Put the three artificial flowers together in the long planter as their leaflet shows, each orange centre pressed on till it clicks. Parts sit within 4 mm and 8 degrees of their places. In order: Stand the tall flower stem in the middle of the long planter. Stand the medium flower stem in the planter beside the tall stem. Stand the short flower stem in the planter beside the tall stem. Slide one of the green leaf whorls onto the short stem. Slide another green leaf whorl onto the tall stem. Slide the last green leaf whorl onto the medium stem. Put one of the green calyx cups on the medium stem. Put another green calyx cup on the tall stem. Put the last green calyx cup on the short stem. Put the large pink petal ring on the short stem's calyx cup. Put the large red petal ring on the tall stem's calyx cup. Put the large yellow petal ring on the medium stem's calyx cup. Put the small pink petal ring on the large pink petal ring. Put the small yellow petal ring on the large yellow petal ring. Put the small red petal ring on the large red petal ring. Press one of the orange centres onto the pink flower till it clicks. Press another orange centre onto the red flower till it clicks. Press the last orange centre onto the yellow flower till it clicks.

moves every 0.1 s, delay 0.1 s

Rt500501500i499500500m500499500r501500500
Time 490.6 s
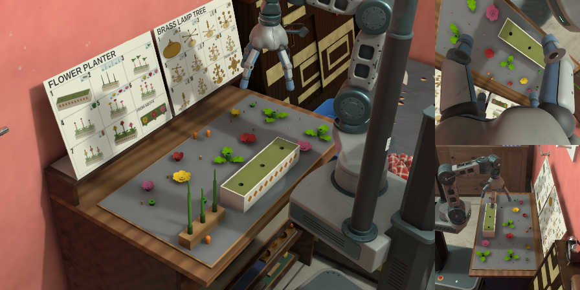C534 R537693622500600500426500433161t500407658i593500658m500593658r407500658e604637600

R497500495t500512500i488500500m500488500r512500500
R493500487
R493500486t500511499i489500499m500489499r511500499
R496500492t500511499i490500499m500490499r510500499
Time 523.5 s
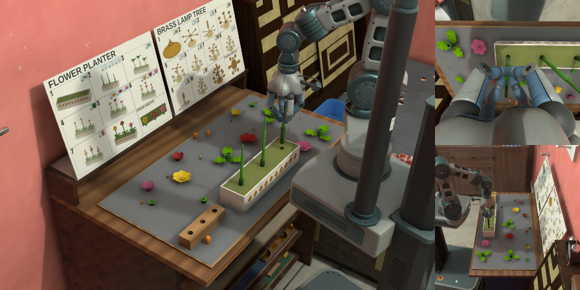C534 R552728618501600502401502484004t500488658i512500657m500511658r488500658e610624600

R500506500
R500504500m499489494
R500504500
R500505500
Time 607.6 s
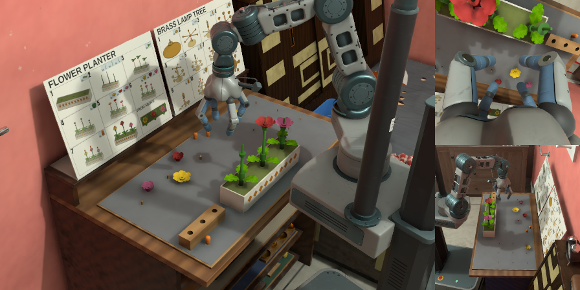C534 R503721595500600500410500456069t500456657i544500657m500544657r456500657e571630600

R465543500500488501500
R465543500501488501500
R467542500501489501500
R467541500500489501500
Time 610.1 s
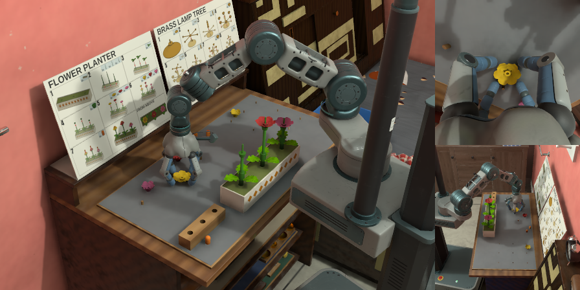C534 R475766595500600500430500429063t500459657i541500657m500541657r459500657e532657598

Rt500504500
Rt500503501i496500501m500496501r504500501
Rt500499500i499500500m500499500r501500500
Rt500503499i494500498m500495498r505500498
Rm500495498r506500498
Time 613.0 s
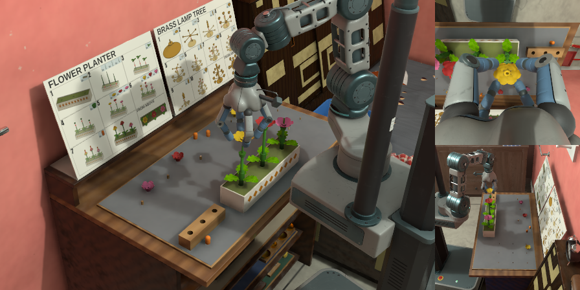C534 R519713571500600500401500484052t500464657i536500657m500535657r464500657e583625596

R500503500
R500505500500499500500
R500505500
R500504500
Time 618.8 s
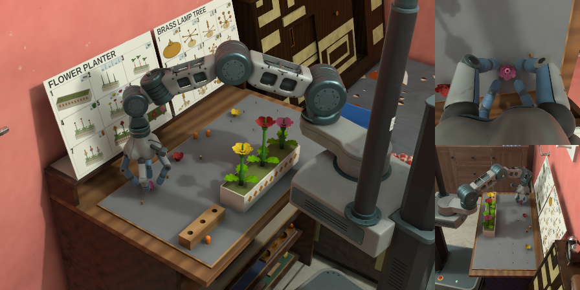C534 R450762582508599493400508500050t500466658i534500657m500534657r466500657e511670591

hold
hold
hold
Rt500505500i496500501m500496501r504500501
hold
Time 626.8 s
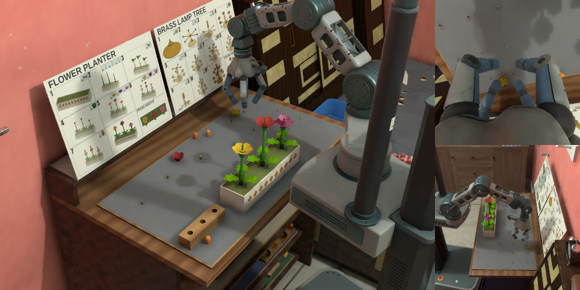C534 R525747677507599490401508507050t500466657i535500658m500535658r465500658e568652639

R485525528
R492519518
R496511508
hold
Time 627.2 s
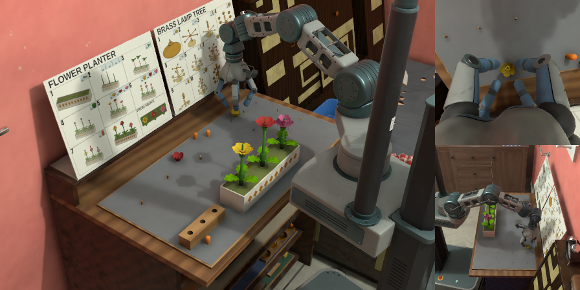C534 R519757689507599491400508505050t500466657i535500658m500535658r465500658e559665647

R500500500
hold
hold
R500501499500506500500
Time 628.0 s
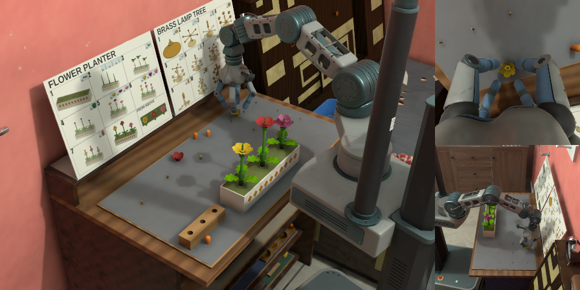C534 R518759690506599491402507519050t500466657i535500658m500535658r465500658e559665647

R501510500
R500512500
R499511500
R500507500
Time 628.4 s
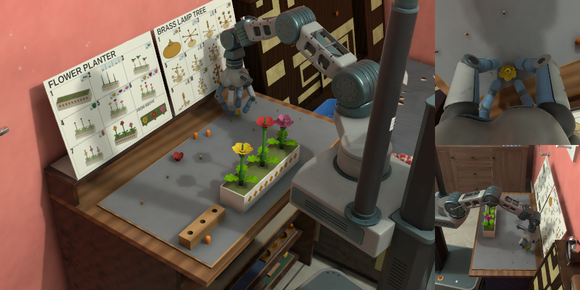C534 R518764689505599491404507527050t500466657i535500658m500535658r465500658e559667648

hold
R500500499
hold
hold
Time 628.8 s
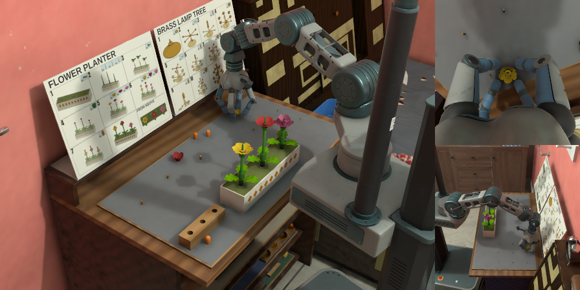C534 R518765689505599491404507526050t500466657i535500658m500535658r465500658e559667648

hold
Rt500505500i494500500m500495500r506500500
hold
Rt500505500i494500500m500495500r506500500
Rt500505500i495500500m500495500r505500500
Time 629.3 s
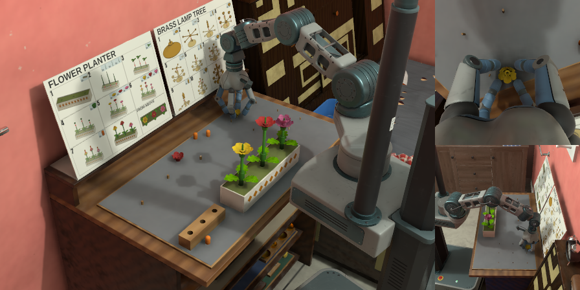C534 R518765689505599491404507526044t500469658i531500658m500531658r469500658e559667648

Rt500502499i496500498m500496499r504500498
Rt500502499i496500498r504500498
hold
Ri497500499r503500499
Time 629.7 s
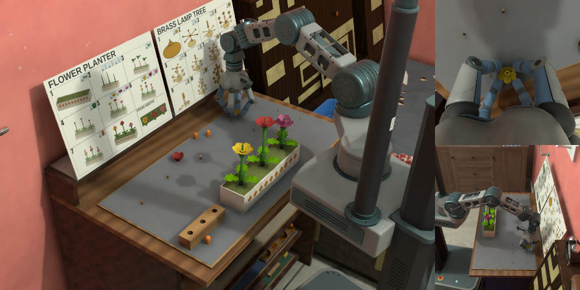C534 R518765689505599491404507526037t500472657i528500657m500528657r473500657e559667648

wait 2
R500490499
R499480496
R497475485
R496476473500499499500e506480483
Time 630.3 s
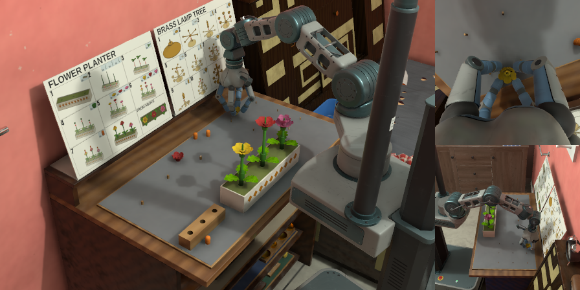C534 R518761688505599491404507526037t500472657i528500657m500528657r473500657e559664647

R494475462
R493474455500499500500
R491473451
R492473450499498500500
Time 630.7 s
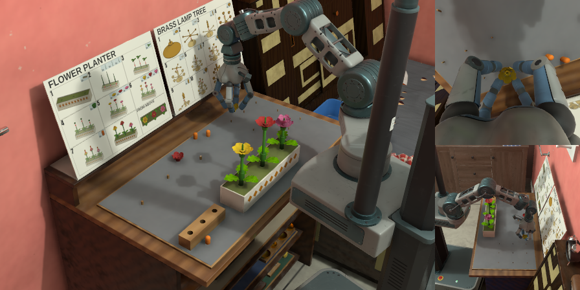C534 R515750674505600492403507525037t500472657i528500657m500528657r473500657e562654638

R493474451
R494475451499498499500
R495475450
R496475449499499500500
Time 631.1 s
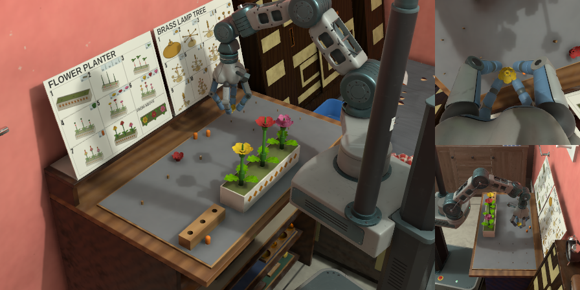C534 R512739653505600492403507523037t500472657i528500657m500528657r473500657e565643625

R498476449499499500500
R499476449499498500500
R500475449499498499500
R502475450499498499500
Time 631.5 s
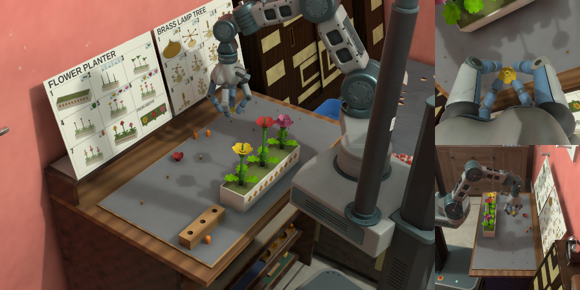C534 R511728631505600492402507521037t500472657i528500657m500528657r473500657e570635614

R504475450
R505476450499499500500
R506476449499498500500
R507478449
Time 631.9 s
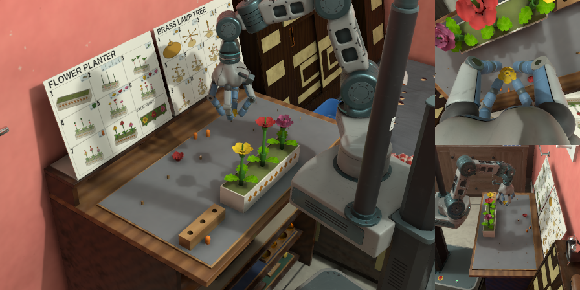C534 R513716607505600492402507519037t500472657i528500657m500528657r473500657e578628604

R508483448499499499500
R509489447499498499500
R509494448
R508497453
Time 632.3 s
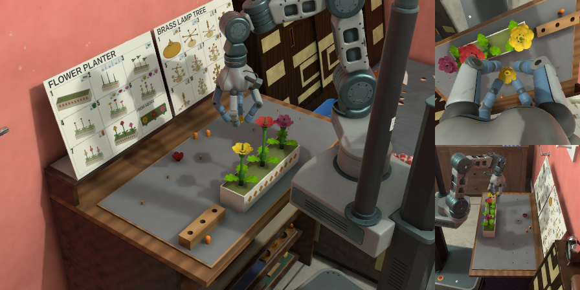C534 R516710587506600492402507517037t500472657i528500657m500528657r473500657e581626601

R506503466499499500500
R504507480
R502506491
hold
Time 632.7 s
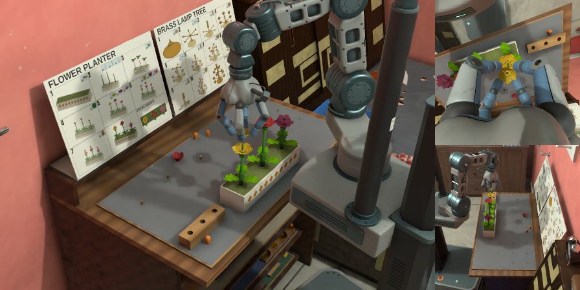C534 R519711572506599492401507516037t500472657i528500657m500528657r473500657e581625598

R500501500
hold
hold
R500503501499500500500
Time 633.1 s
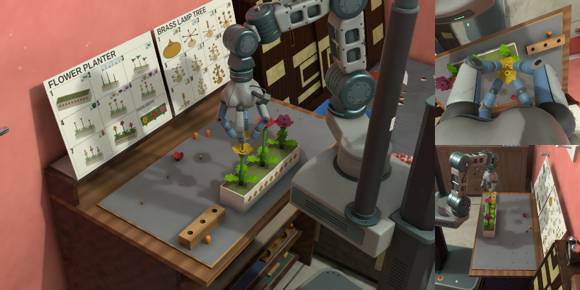C534 R519712571506599491401507515037t500472657i528500657m500528657r473500657e580625598

R500505501498501501500
R501506500
R501505500
R500505500
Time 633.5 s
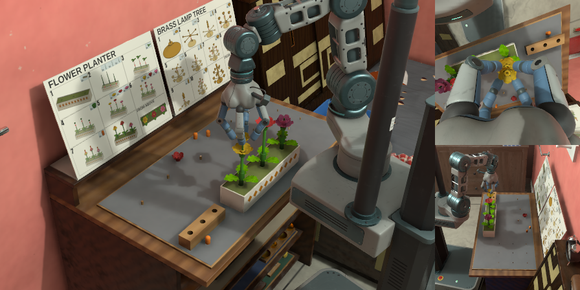C534 R519714571505599489402507516037t500472657i528500657m500528657r473500657e580626598

R499505500
R500503500
hold
hold
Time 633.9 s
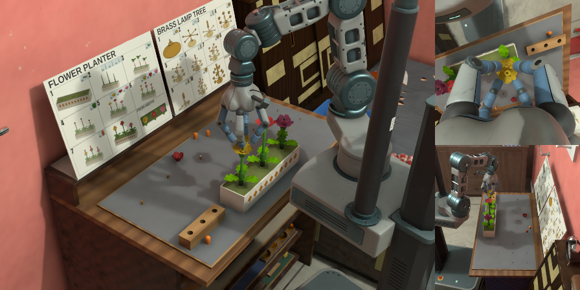C534 R519715571505599489402507516037t500472657i528500657m500528657r473500657e580626598

hold
R500503500e502503499
R500507500
R500509500
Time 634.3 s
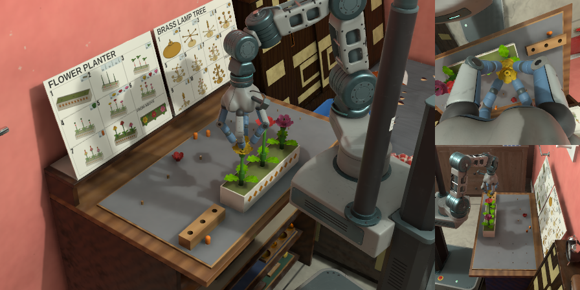C534 R519716571505599490402507516037t500472657i528500657m500528657r473500657e580626598

R499508500
R500505500
hold
hold
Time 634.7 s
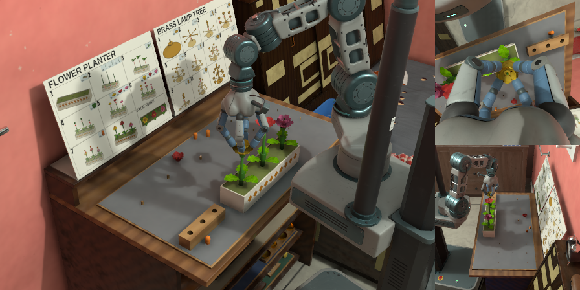C534 R519719571505599489402507516037t500472657i528500657m500528657r473500657e579627597

hold
R500499500t500501500i499500500m500499500r501500500
Rt500499500i499500500m500499500r499500500
R500498500t500498500i502500500m500502500r498500500
R500497500t500496500i504500500m500504500r496500500
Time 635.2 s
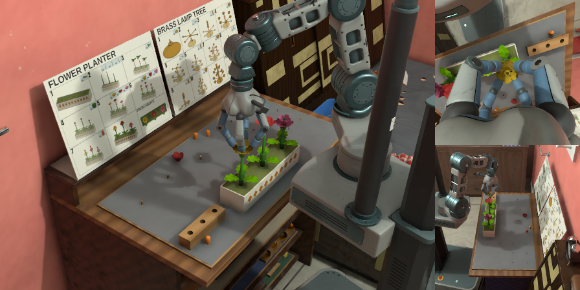C534 R519719571505599489402507516039t500471657i528500658m500529657r471500657e579627597

R499490500t500495500i505500500m500505500r495500500
R498483502i505500500
R493483507m500503500r497500500
R487488514500501500500
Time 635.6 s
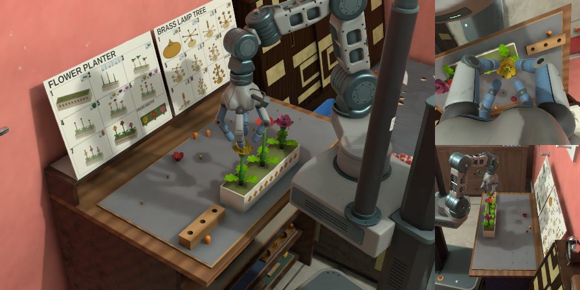C534 R518714572505599489402506516048t500466657i533500658m500533658r467500657e580626598

R477496523
R470503530500502500500r499500500
R468513532500503500500
R469520531501503500500
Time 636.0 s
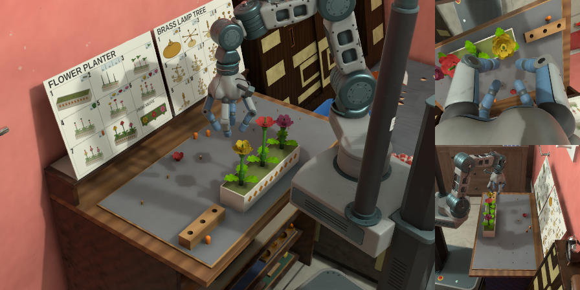C534 R508713582505599489402507518049t500466657i534500657m500534657r466500658e574628600

R470527530501503500500
R471532529501503500500
R472535529
R471535528501502501500e471524510
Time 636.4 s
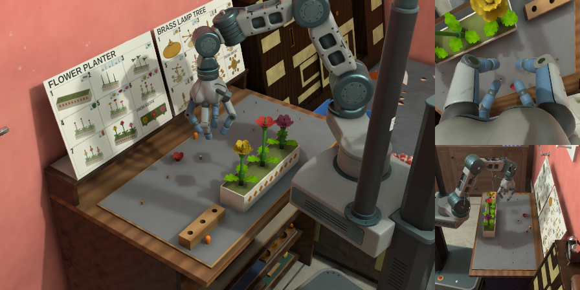C534 R496725595506599489403508522049t500466657i534500657m500534658r465500658e561633603

R471535528501503501500e469526511
R472535529501503501500
R471535529501503501500
R471535528501503501500
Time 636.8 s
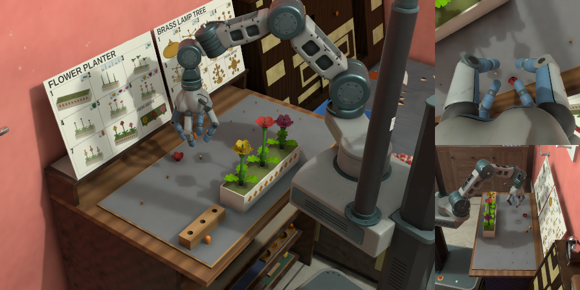C534 R483740608506599490404508526049t500466657i534500657m500534657r465500658e547644608

R473534528501503501500
R475532526501503501500
R481527519
R488521511501501501500
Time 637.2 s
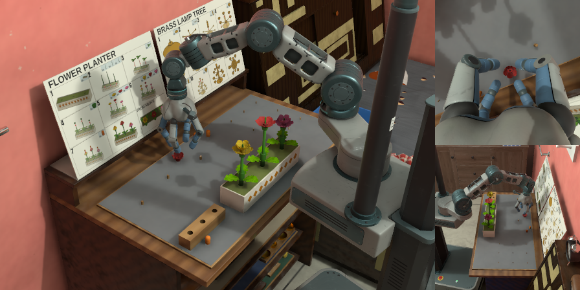C534 R473754619505599490405508530049t500466657i534500657m500534658r465500658e534656613

R495511504
R498504501
R500500500
hold
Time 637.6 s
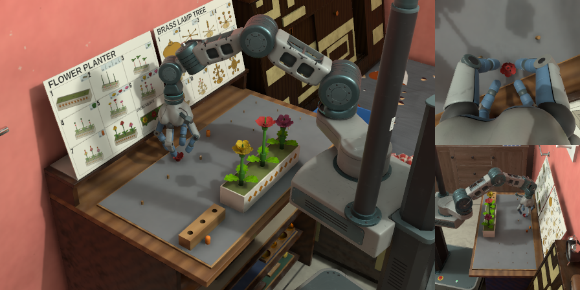C534 R470758621505599490405507530049t500466657i534500657m500534658r465500658e530660614

R500501500
R499506499500501500500
R499512499
R499515499
R500515500
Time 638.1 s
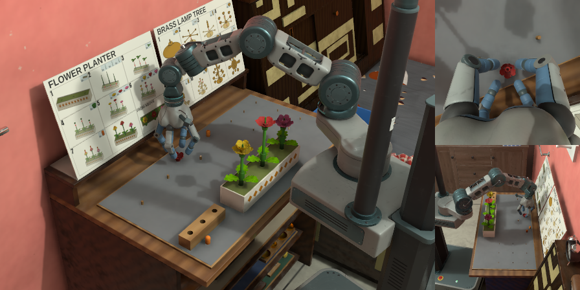C534 R470762621505599490405507531049t500466657i534500657m500534657r465500658e528662614

R500509500501501500500
hold
R500500499500500500500
hold
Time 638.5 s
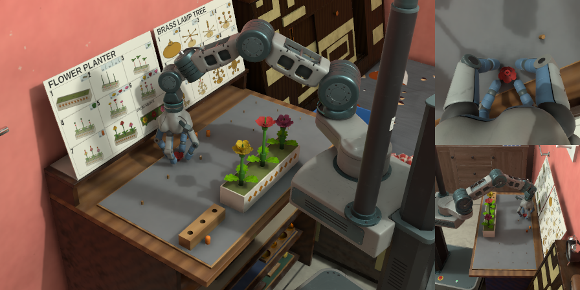C534 R470765621505599491406507532049t500466657i534500657m500534658r465500658e528663614

hold
Rt500504500i495500500m500495500r505500500
hold
Rt500504500i495500500m500495500r505500500
Rt500504500i495500500m500495500r505500500
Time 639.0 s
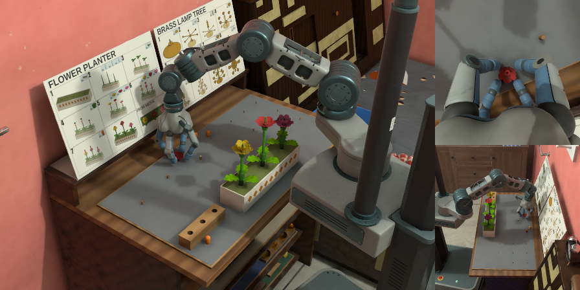C534 R470765621505599491405507532044t500469657i531500658m500531658r468500658e528664614

Rt500500501i499500500m500499500r501500500
Rt500502500i497500499m500497499r503500499
Rr503500499
Rt500503499i496500499m500496499r504500499
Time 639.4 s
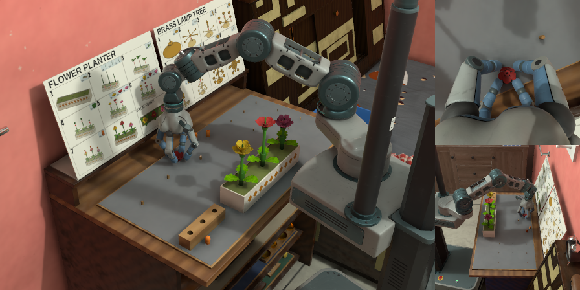C534 R470765621505599491405507532039t500471658i528500658m500528658r472500658e528663614

hold
hold
R501490500
R504480499
R512471495500499500500e519483498
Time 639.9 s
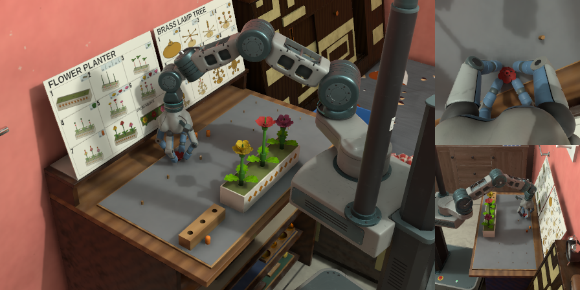C534 R470763621505599491405507532037t500472657i528500657m500527657r472500657e528663614

R522466491500498500500e526475496
R530462489500498500500e532467494
R534461487500497499500e536467493
R536462485499497499500
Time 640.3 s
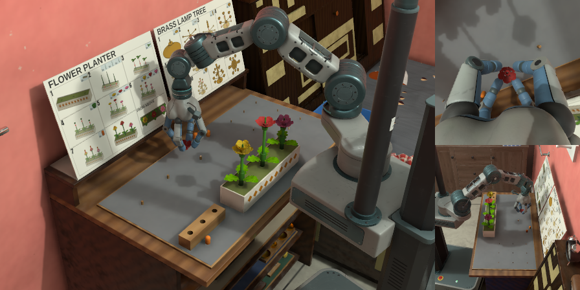C534 R478749618504600491405506530037t500472657i528500658m500527657r472500657e539652612

R537462485499497499500
R537462486500497499500
R537462485500497499500
R537462485499497499500
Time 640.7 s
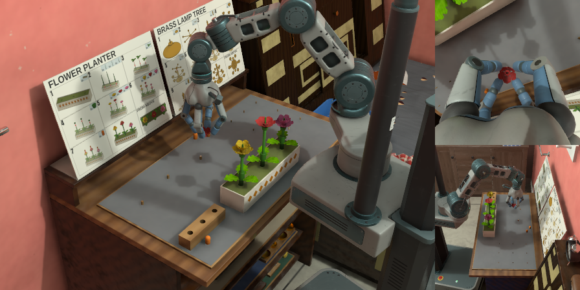C534 R494733611504600492404506525037t500472657i528500658m500527657r472500657e556639609

R537462486499497499500
R537463486500497499500
R538464485500497499500
R541467484499497499500
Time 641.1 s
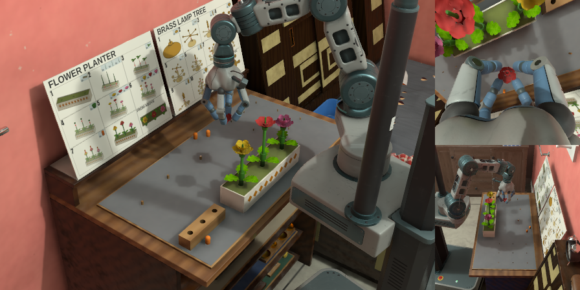C534 R512715604504600492402506521037t500472657i528500658m500527657r473500657e579628604

R543472483499497498500
R542478483500497498500
R538484485500497499500
R528494489
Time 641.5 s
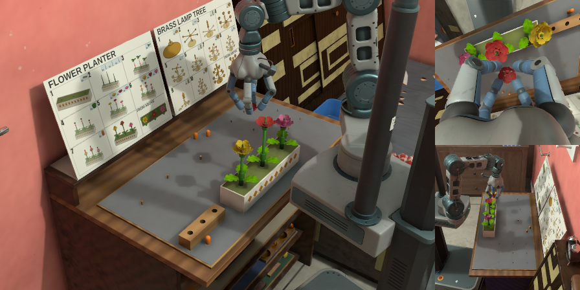C534 R527705598505600492402506517037t500472657i528500658m500527657r473500657e594624602

R518503494
R507505497
R502502499
hold
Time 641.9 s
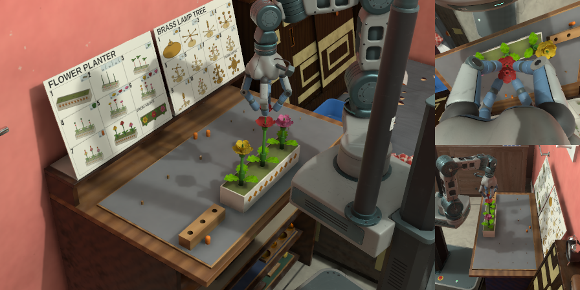C534 R536704595505600492401507516037t500472657i528500658m500527657r473500657e602624601

hold
R499503500501499498500
R499506499502498498500
R499506499
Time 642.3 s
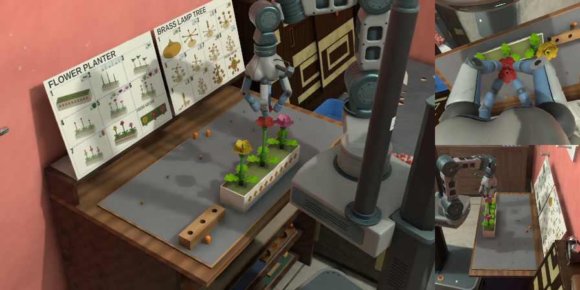C534 R536706594508599493401509514037t500472657i528500658m500527657r473500657e600624601

R500505500
R500504500
R499505500
hold
